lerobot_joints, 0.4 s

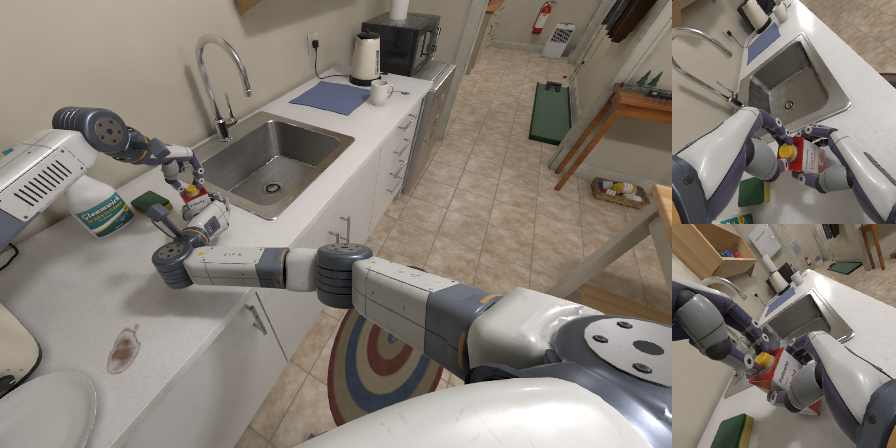R joints 56 -11 -75 55 -28 -82 173, 717 98 999, 92 30 -25, 31 -95 0, 48, tips 15 12 124, 22 74 126, 4 75 125, -12 75 122, -27 71 109. L joints 82 26 -74 64 82 -61 -5, 716 100 1051, 0 0 -100, -75 66 0, 16, tips 4 -30 123, 24 -58 124, 8 -65 125, -10 -41 57, -22 -41 51. Torso joints 746. Base. Camera 122 -31 1457, 63 -26 -73, -39 -92 0
{"right_j1.pos": 55.7, "right_j2.pos": -11.3, "right_j3.pos": -75.4, "right_j4.pos": 55.0, "right_j5.pos": -28.1, "right_j6.pos": -82.4, "right_j7.pos": 172.8, "right_grip.pos": 50, "right_thumb_x.pos": 15.4, "right_thumb_y.pos": 11.7, "right_thumb_z.pos": 124.5, "right_index_x.pos": 22.1, "right_index_y.pos": 74.4, "right_index_z.pos": 125.8, "right_middle_x.pos": 4.3, "right_middle_y.pos": 75.2, "right_middle_z.pos": 125.4, "right_ring_x.pos": -12.0, "right_ring_y.pos": 75.4, "right_ring_z.pos": 121.9, "right_little_x.pos": -26.6, "right_little_y.pos": 71.4, "right_little_z.pos": 109.4, "left_j1.pos": 82.0, "left_j2.pos": 25.6, "left_j3.pos": -74.4, "left_j4.pos": 64.0, "left_j5.pos": 81.6, "left_j6.pos": -60.9, "left_j7.pos": -5.3, "left_grip.pos": 17, "left_thumb_x.pos": 4.5, "left_thumb_y.pos": -30.5, "left_thumb_z.pos": 122.6, "left_index_x.pos": 23.9, "left_index_y.pos": -57.7, "left_index_z.pos": 124.1, "left_middle_x.pos": 8.3, "left_middle_y.pos": -65.1, "left_middle_z.pos": 125.0, "left_ring_x.pos": -9.6, "left_ring_y.pos": -41.0, "left_ring_z.pos": 56.7, "left_little_x.pos": -21.7, "left_little_y.pos": -41.2, "left_little_z.pos": 51.1, "t1.pos": 745.6, "forward.pos": 0.0, "left.pos": 0.0, "turn_left.pos": 0.0}

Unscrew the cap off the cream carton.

{"right_j1.pos": 55.5, "right_j2.pos": -11.5, "right_j3.pos": -75.3, "right_j4.pos": 54.5, "right_j5.pos": -28.0, "right_j6.pos": -82.5, "right_j7.pos": 173.1, "right_grip.pos": 35, "right_thumb_x.pos": 15.0, "right_thumb_y.pos": 49.9, "right_thumb_z.pos": 114.5, "right_index_x.pos": 20.8, "right_index_y.pos": 52.8, "right_index_z.pos": 120.3, "right_middle_x.pos": 4.0, "right_middle_y.pos": 64.3, "right_middle_z.pos": 122.9, "right_ring_x.pos": -12.5, "right_ring_y.pos": 69.7, "right_ring_z.pos": 121.0, "right_little_x.pos": -26.4, "right_little_y.pos": 69.6, "right_little_z.pos": 109.4, "left_j1.pos": 82.6, "left_j2.pos": 26.3, "left_j3.pos": -76.5, "left_j4.pos": 67.5, "left_j5.pos": 74.4, "left_j6.pos": -60.2, "left_j7.pos": 9.5, "left_grip.pos": 3, "left_thumb_x.pos": 24.5, "left_thumb_y.pos": -63.3, "left_thumb_z.pos": 108.2, "left_index_x.pos": 20.9, "left_index_y.pos": -44.9, "left_index_z.pos": 119.1, "left_middle_x.pos": 5.4, "left_middle_y.pos": -45.4, "left_middle_z.pos": 116.0, "left_ring_x.pos": -10.4, "left_ring_y.pos": -42.8, "left_ring_z.pos": 55.6, "left_little_x.pos": -21.4, "left_little_y.pos": -41.2, "left_little_z.pos": 50.7, "t1.pos": 745.4, "forward.pos": -0.1, "left.pos": -0.1, "turn_left.pos": 0.0}
